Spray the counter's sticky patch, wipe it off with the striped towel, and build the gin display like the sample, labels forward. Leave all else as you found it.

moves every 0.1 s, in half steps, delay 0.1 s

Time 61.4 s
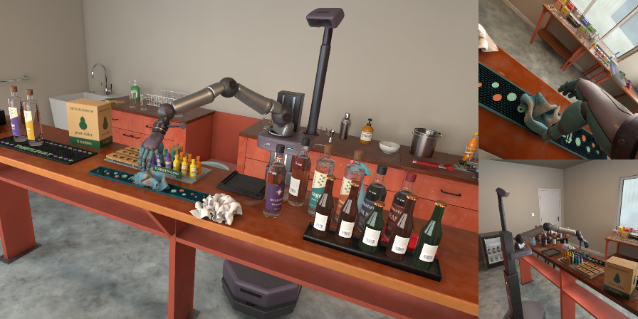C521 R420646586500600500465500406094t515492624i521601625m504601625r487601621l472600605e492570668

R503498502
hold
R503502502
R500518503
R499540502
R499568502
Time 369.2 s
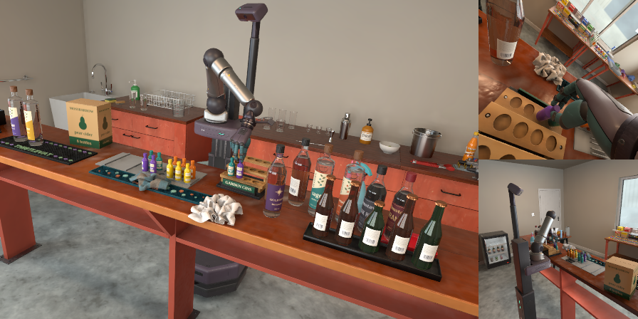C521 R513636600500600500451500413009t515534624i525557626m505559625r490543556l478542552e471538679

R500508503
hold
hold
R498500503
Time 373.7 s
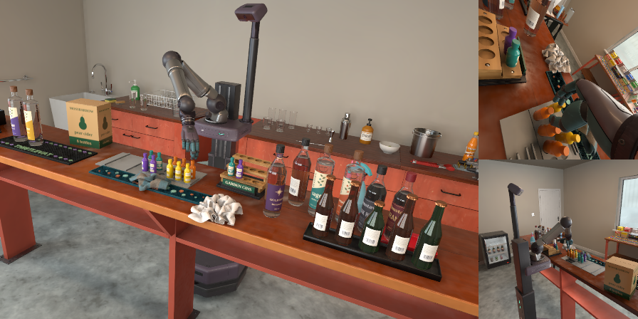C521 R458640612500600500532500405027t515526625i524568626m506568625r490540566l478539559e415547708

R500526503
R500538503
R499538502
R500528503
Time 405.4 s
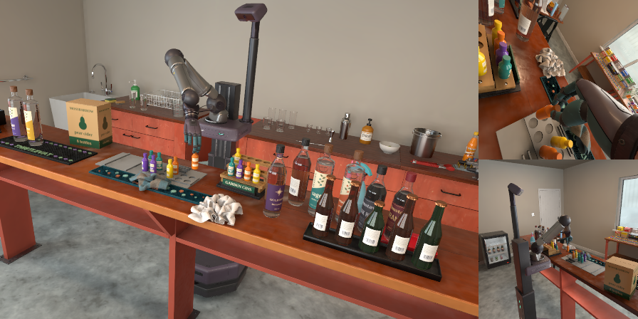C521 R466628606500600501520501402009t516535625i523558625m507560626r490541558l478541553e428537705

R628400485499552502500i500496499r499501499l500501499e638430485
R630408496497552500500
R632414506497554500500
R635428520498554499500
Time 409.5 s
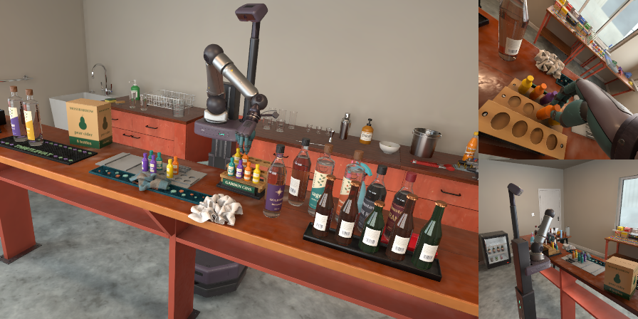C521 R518630613500600500449500414010t516534625i524558625m507560626r490542557l478542552e470533685

R490464503500498500500t500496500i500505500m500504500
R466448505500496500500t500490499i500510500m500509499r500500502l500499502
R437442508500492500500t500492499i500507500m500506499r500499504l500498503
R397450509500488500500t500495499l501497504
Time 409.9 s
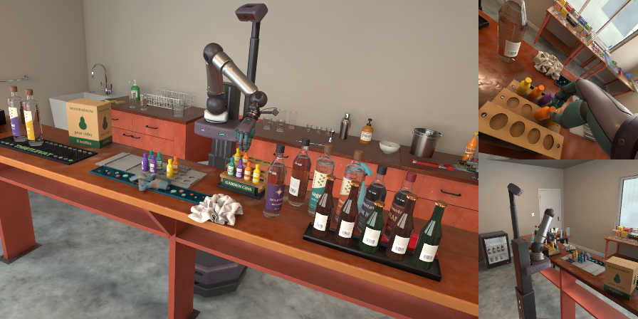C521 R516624612500600500450500413023t516528625i524566625m507567626r490542558l478541553e467529691

R367464512500484500500l501498503e444462590
R350488511500482500500t500501500m499499500r500500502l501500502e444470586
R342508513500482500500r500500502l500500502e449478576
R342522513500480500500e454486566
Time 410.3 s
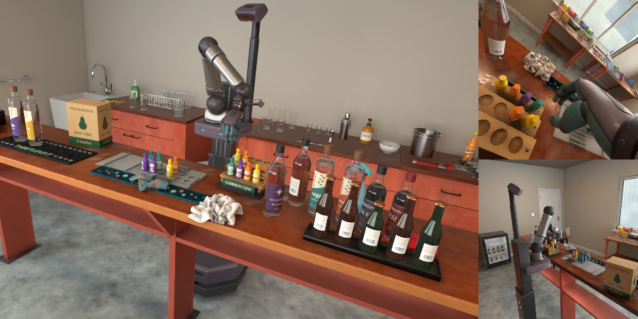C521 R495620614500600500458500409028t515525624i524568625m506568625r490541562l479539556e458524705

R342528513500480500500r500500502l500500502e454492556
R342530513500480500500r500500502e450498545
R341532514500482500500r500500502l501500502e441506536
R341532514498482499500e427516528
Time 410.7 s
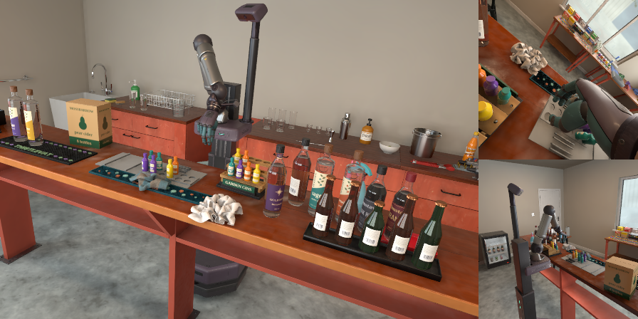C521 R469624615500600500469501405027t516526624i524568625m506568625r490541564l478539558e450523713

R341534514498482499500r500499501e408528527
R340532512500480500500e391542529
R340532512499480502500r500499501e376558533
R342534513499480502500e364574539
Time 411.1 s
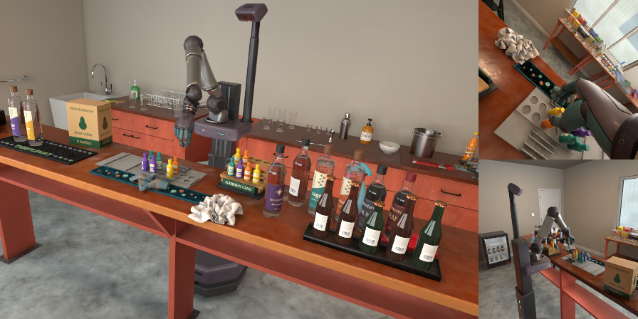C521 R443630617501600501479501402027t516526624i524568625m506568625r490540566l479539560e434529717

R346534513499482502500e363588548
R362532513500484500500e377592546
R384530509500486500500
R422530508
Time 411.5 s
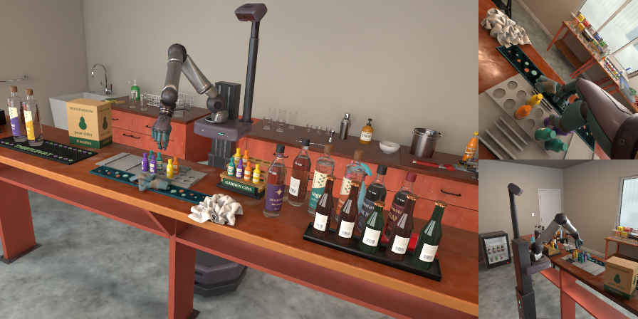C521 R419636618501600501489501401027t516526624i524568625m506568625r490540566l479539560e413544725

R456532505499494502500
R485524504
hold
R502504501
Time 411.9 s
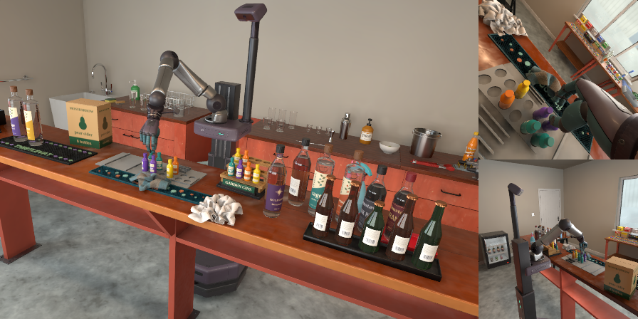C521 R411640619500600500492500400027t516526624i524568625m506568625r490540566l479539560e408549726

hold
hold
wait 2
R504498501
hold
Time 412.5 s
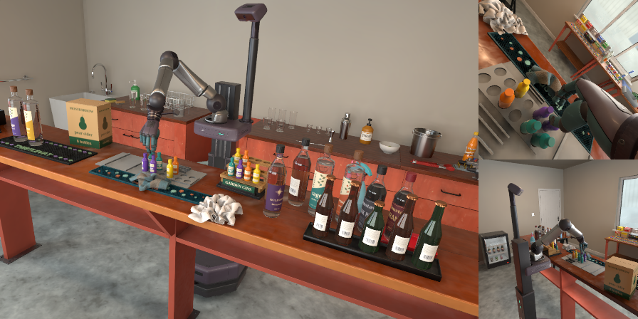C521 R411641619500600500492500400027t516526624i524568625m506568625r490540566l479539560e408548725

hold
hold
hold
R502512501
R502526501
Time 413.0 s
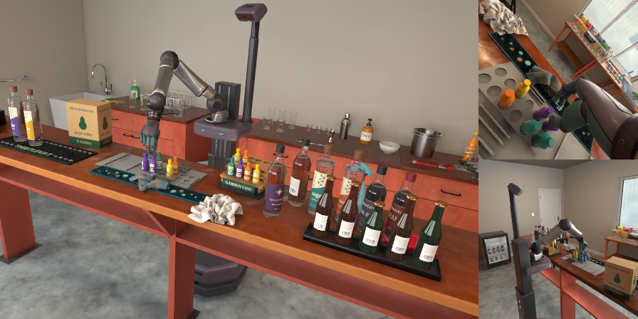C521 R411641619500600500492500400027t516526624i524568625m506568625r490540566l479539560e409548725

R502538501
R500538503
R502526501
R500514503
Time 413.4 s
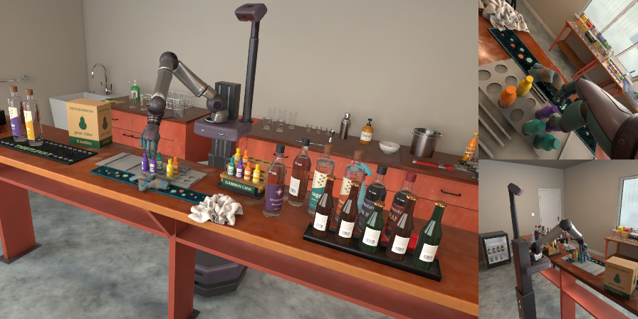C521 R411647619500600500492500400027t516526624i524568625m506568625r490540566l479539560e408549722

hold
hold
hold
Rt499504500i499495500m500495500
hold
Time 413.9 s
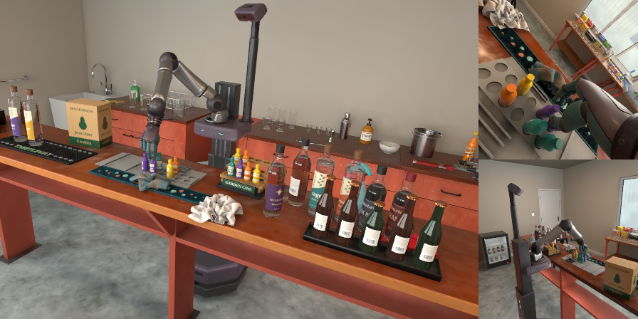C521 R411648619500600500492500400025t515527624i524567625m506567625r490540566l479539560e408550722

Rt500504500i500495500m500495500
Rt500504500i500495500m500495500
Rt500504500i500495500m500495500
Rt500504500i500495500m500495500
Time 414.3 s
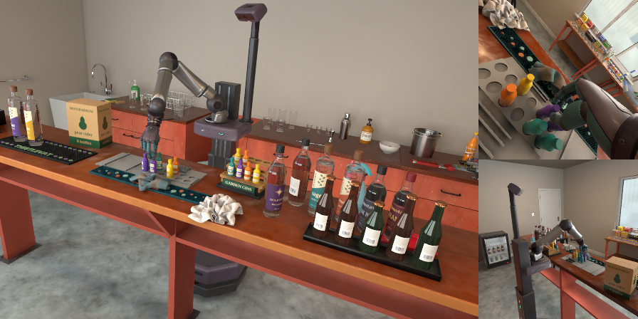C521 R411648619500600500492500400013t515532624i524561626m506560625r490540566l479539560e408550722

Rt500504500i500494500m500495500
Rt500499500i500500499m500495500
Rt500504499i499498499m500499499
Rt501509497i499497498m500498498r500500497l500500498
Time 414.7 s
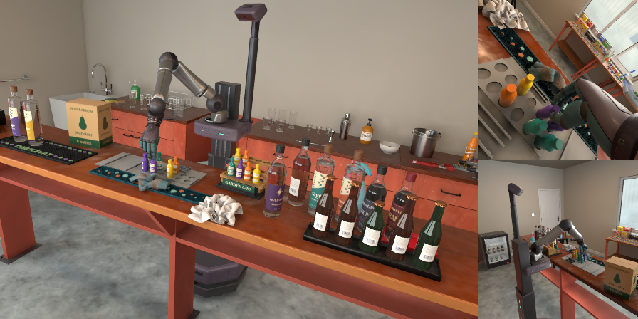C521 R411648619500600500492500400011t515531625i524559625m506557626r490540566l479539560e408550722

R502496501m500499498l501500497
R506476499t501507498i500497499r500500497
R511448495m500497499r500500497l501500497e503494517
R528410486500498500500i499496499r500500497e513480519
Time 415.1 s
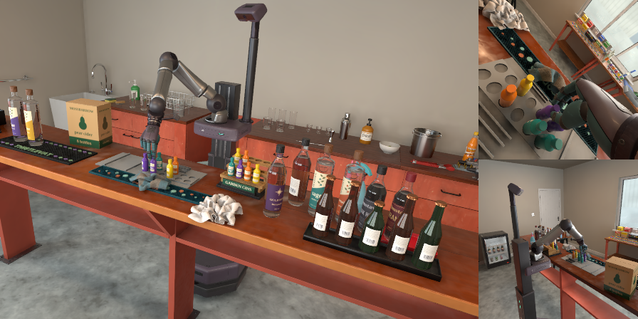C521 R412645618500600500493500400010t515533624i524559625m506558625r490540563l479539557e409549723

R544380478e525468516
R561358471r500501498l500501498e538456508
R574354467500498500500t501507498i499495499m500496498r500501498
R593376464t501508498r500501498l500501498
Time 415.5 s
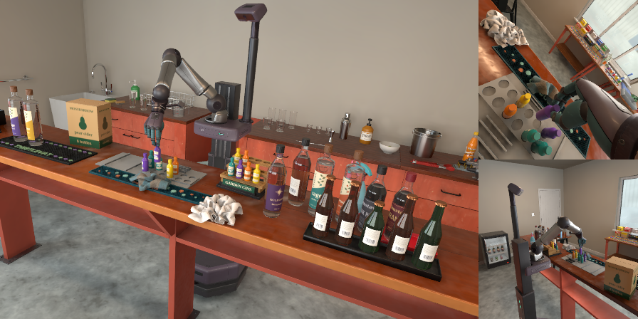C521 R419624614500600500493500400010t515533624i524559626m506558625r490540560l479540554e414543725

R614406460500496500500r500501498l500501498
R636436456e558462451
R652454455500496500500
R661464460498496499500r500501499l500501499
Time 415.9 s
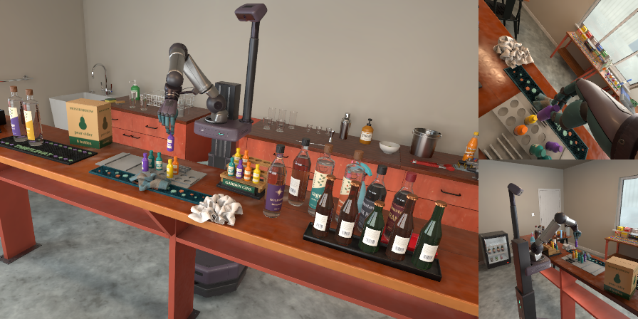C521 R440611607500600500495500400010t515533624i524558626m506558625r490541558l478541552e423536718

R666466466498496499500
R669466476498494499500e570474445
R670466481e568478448
R670466491500496500500e566482451
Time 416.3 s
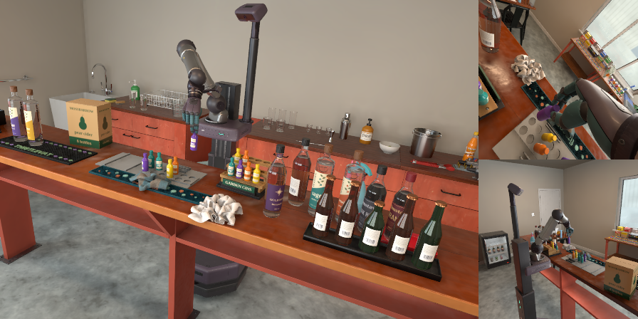C521 R467606601500600500498500400010t515533624i524558626m506558625r490542557l478542551e435531710

R670466498500496500500
R668466507500496500500
R668466514498494499500
R667468523e567494463
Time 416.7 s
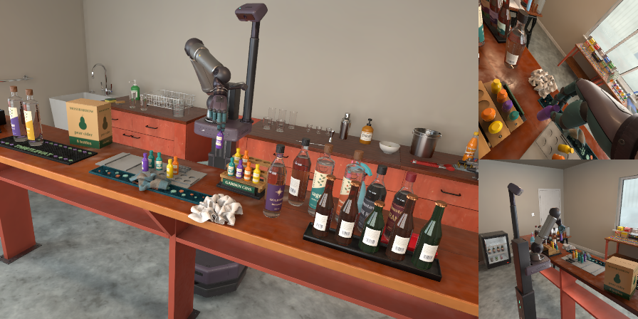C521 R495601601500600500500500400010t515533624i524558626m506558625r490542557l478542551e447528703

R660476528498496499500e564500460
R645510532500496500500
R624552531
R591596528
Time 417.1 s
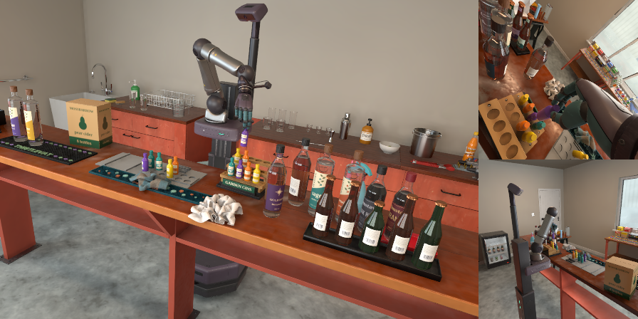C521 R520601605500600500502500400010t515533624i524558626m506558625r490542557l478542551e457528696

R561622522e537524446
R530616517e524524453
R513594512
R504556508
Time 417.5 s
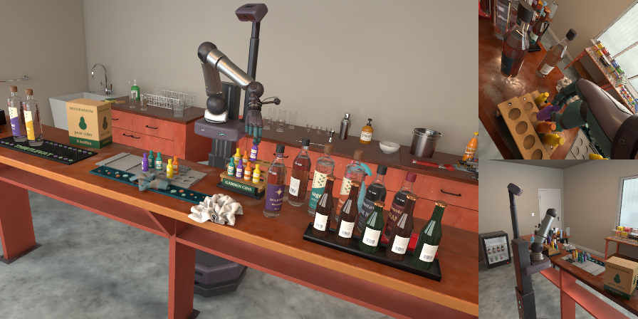C521 R528620608500600500503500400010t515533624i524558626m506558625r490542557l478542551e462532688

hold
hold
hold
hold
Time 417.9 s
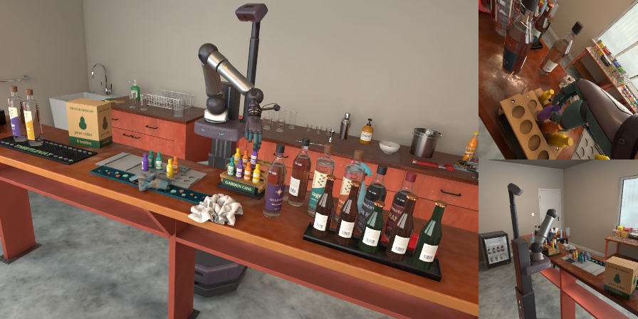C521 R529624608500600500503500400010t515533624i524558626m506558625r490542557l478542551e463533687

hold
hold
R495496504
hold
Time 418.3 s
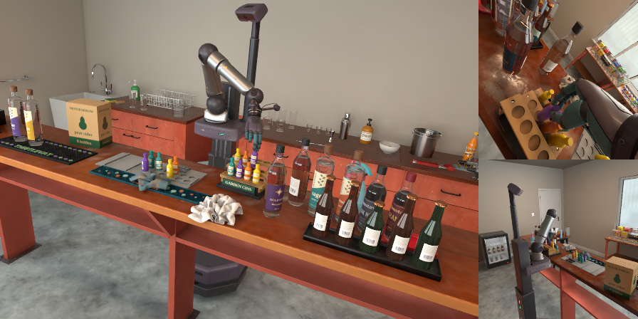C521 R528624608500600500503500400010t515533624i524558626m506558625r490542557l478542551e463533687

hold
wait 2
R500500503
R502504501
R502510501
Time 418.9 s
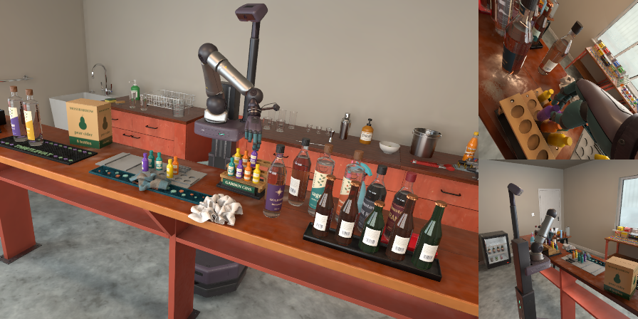C521 R528624608500600500503500400010t515533624i524558626m506558625r490542557l478542551e463533687

R503512500
R502512501
R502510501
R500510503
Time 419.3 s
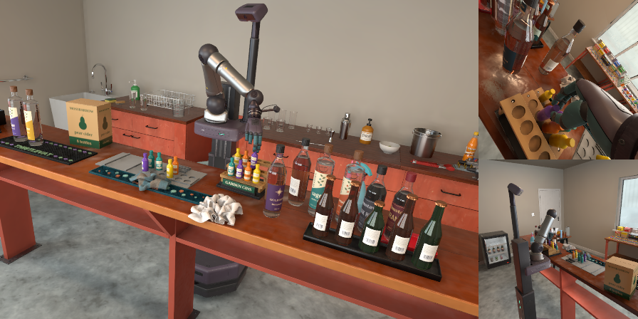C521 R529626608500600500503500400010t515533624i524558626m506558625r490542557l478542551e464533685

R500510503
R498510503
R498510503
R498510503
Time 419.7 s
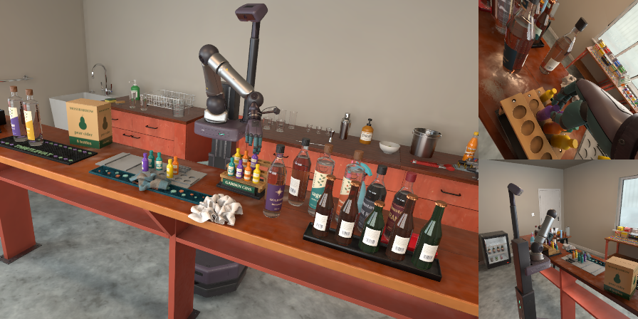C521 R529628607500600500503500400010t515533624i524558626m506558625r490542557l478542551e464534685

R499510504
R500510503
hold
hold
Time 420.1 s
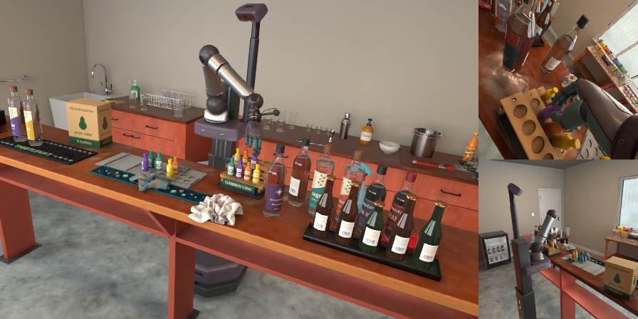C521 R529630607500600500503500400010t515533624i524558626m506558625r490542557l478542551e465535684

R498498503
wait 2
Rt501507498m500497499
Rt500503499i500498499m500499499
Rt500499500i500501500m500501500
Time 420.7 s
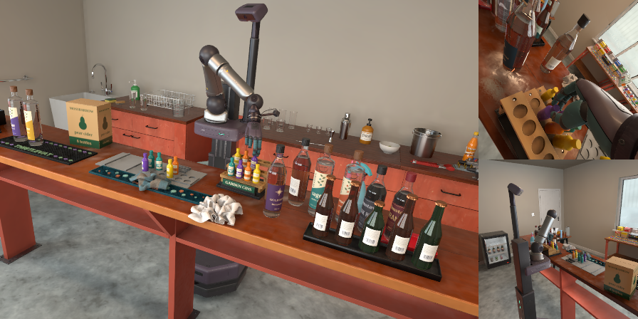C521 R529630607500600500503500400010t515533624i524558626m506558625r490542557l478542551e465534684

Rt500497500i500503500m500503500
Rt500496500i500505500m500505500
Rt500492500i500510500m500510500r500500502l500499502
Rt500494500i500507500m500508500l500499503
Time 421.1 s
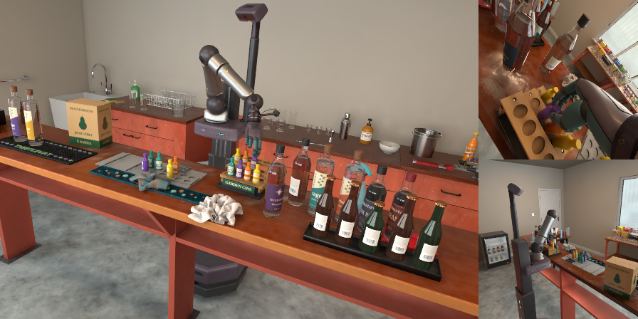C521 R529630607500600500503500400017t515529624i524562626m506561625r490542557l478542551e465534684

Rt500497500m500505500r500498506l500499504
R498496503r500499504l500500503
R496484505r500500504l501498505
R492468504t500501500r500500502l501498503
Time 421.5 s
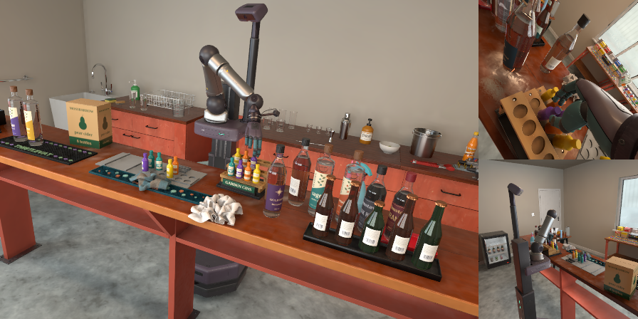C521 R529630607500600500503500400028t515525624i524568626m506568625r490541562l478541556e465534684

R471450509500498500500r500500502l501499503
R441438513r500500502e457474552
R400442521500496500500r500500502e438466574
R368454527500494500500e429466589
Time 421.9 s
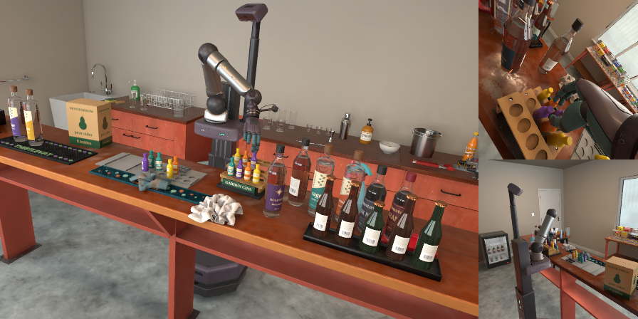C521 R524622608500600500504500400027t515526624i524568626m506568625r490541565l479539559e459530692

R346476531500492500500e430470595
R338498535e431480591
R335516535500494500500
R334528534500494500500
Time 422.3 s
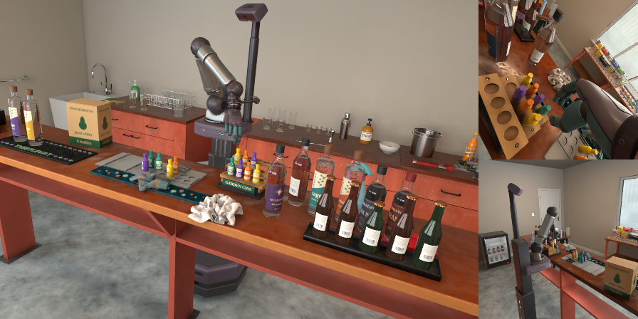C521 R499619613500600500507500400027t515526624i524568626m506568625r490541566l479539559e448526707

R334532534500492500500e414516566
R334534534e401530561
R334536537500494500500
R332536536500494500500
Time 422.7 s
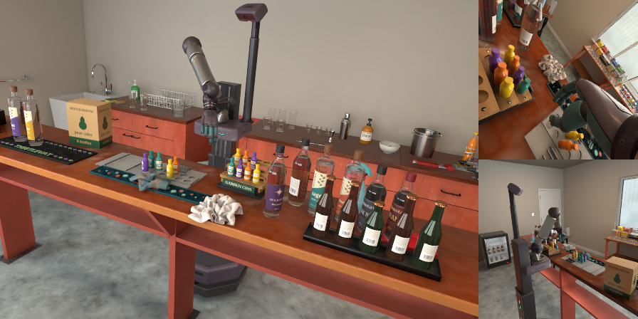C521 R472624618500600500511500401027t515526624i524568626m506568625r490541566l479539559e433530717

R335536535500494500500
R336536534500494500500e383584571
R336536534500494500500
R336538534500492500500
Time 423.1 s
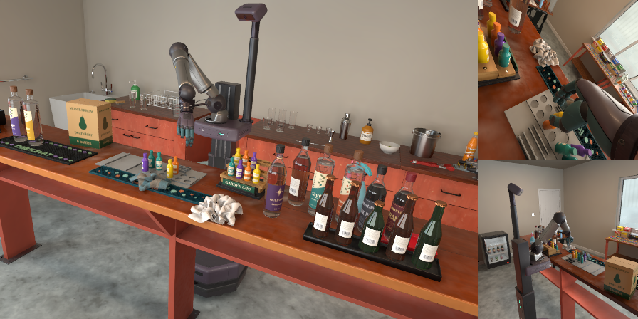C521 R445630623501600500515500401027t515526624i524568626m506568625r490541566l479539559e414542729

R347536532
R369532530500494500500
R405532522e453568537
R443534513e470548517
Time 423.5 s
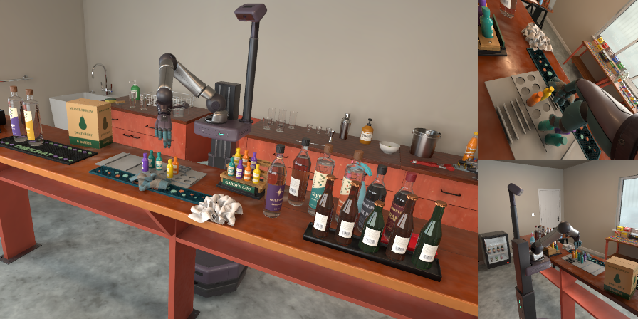C521 R421636628501600500518500402027t515526624i524568626m506568625r490541566l479539559e401557739

R474528505e482528504
R493518502
hold
hold
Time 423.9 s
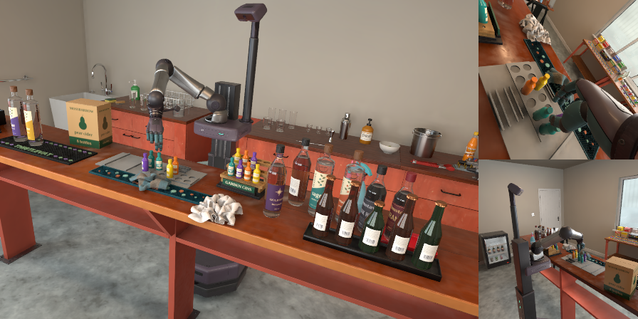C521 R415640629501600500519500402027t515526624i524568626m506568625r490541566l479539559e399561739

hold
R502498501
hold
hold
R504498501
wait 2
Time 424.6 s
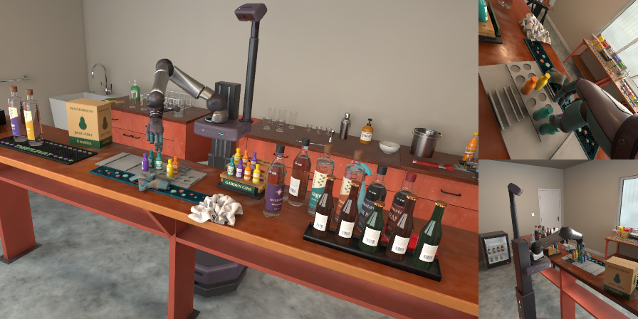C521 R415640629501600500519500402027t515526624i524568626m506568625r490541566l479539559e399560739

hold
R502514501
R502528501
R502538501
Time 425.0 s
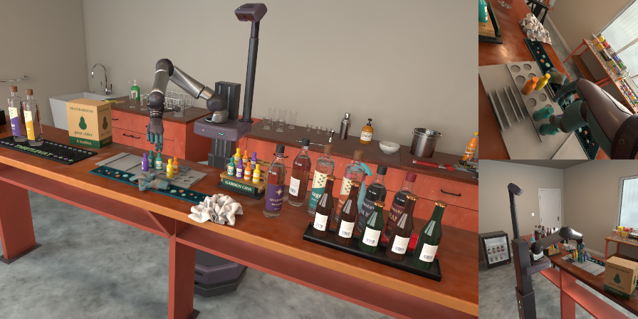C521 R416642629501600500519500402027t515526624i524568626m506568625r490541566l479539559e399561738

R502538501
R502526501499500502500
hold
hold
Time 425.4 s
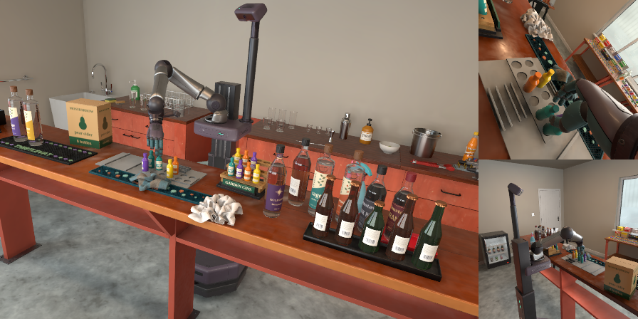C521 R415647629500600500519500402027t515526624i524568626m506568625r490541566l479539559e398562737

hold
Rt500505500i500494500m500495500
hold
Ri500494500m500495500
Rt500504500i500494500m500495500
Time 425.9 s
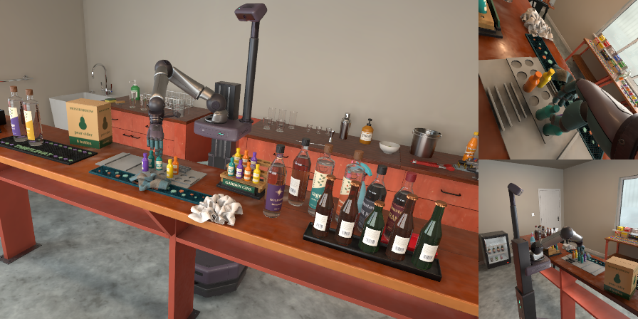C521 R415648629500600500519500402018t515530624i524563626m506564625r490541566l479539559e398562737

Rt500504500i500494500m500495500
Rt500504500i500493500m500495500
Rt500499500i500498499m500495500
Rm500495500
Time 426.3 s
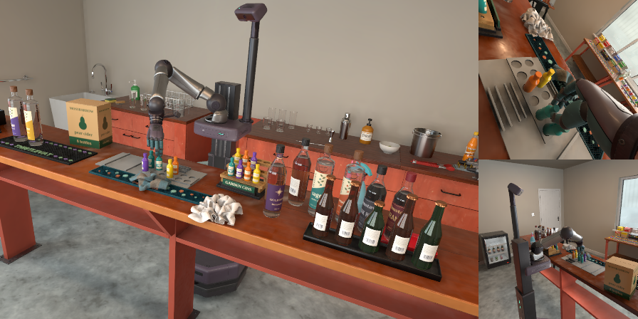C521 R416647629500600500519500402011t515532625i525558627m506558625r490541566l479539559e398562737

Rm500495500
Rt501507498i499495499m500500499
R503496502t501510498i499494499m500500499r500500497l500500498
R506478499t500509499
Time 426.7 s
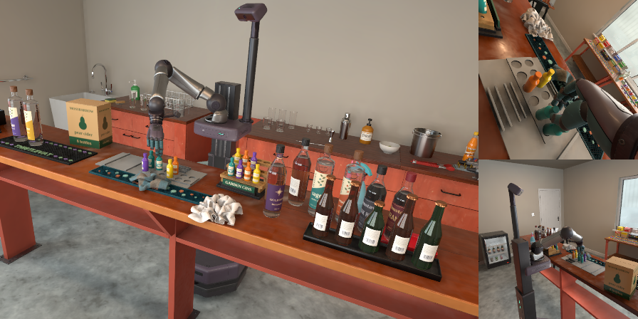C521 R416647629500600500519500402011t515531624i524557625m507556626r490541566l479539559e398562737

R511452495t501508499m500498499l500500497
R525414483500504500500t501507498r499500497e523464499
R542386474500506500500l500500498
R555364466500508500500t502508497r500500497l500501498
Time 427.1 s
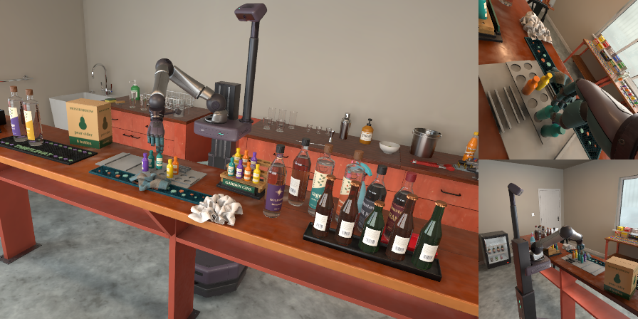C521 R417639627500600500518500402010t514532625i525557626m507557625r490541562l479539556e402557737

R567360463500510500500t502509498i498494498m499497498r500501497l501501498
R584378457500512500500t502509498l501501498e562424466
R600404452500516500500i498493498r500501498l500501498e570424449
R620434444500518500500r500501498
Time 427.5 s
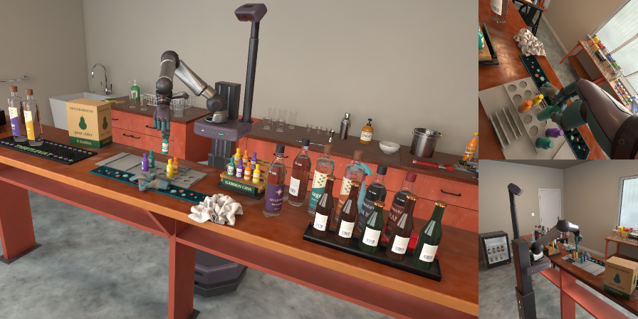C521 R428618621500600500512500401009t514532625i524557626m506557625r490541559l479540554e412544732

R638452440500520500500
R650462441500522500500
R657466444500524500500e612440421
R660466451498524499500e610452425
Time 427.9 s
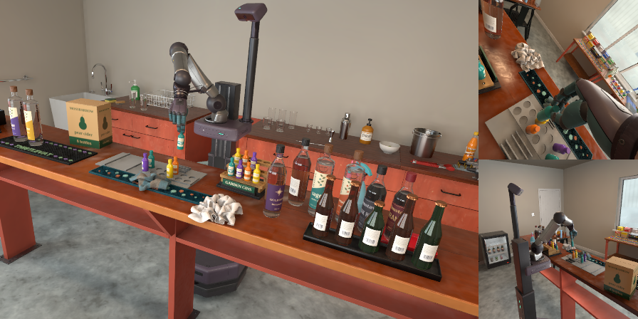C521 R451610611500600501500501400009t514532625i524557626m506556625r490542557l478541553e429532719

R660468458498524499500m500498500r500501499l500500499e602466429
R659466466498524499500e597476432
R662466472498524499500e590486432
R664466479499524502500e584496430
